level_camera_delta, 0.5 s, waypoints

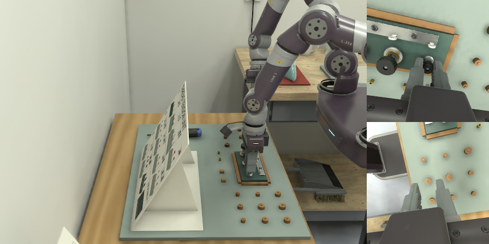R 271 629 1426, 0 93 -36, -100 0 1, 27. L 211 723 1157, -1 100 0, 4 0 -100, 17. Base. Camera 781, 0 44 90, 100 0 0

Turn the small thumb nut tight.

R500500500 L500497500500500500515 B500500500
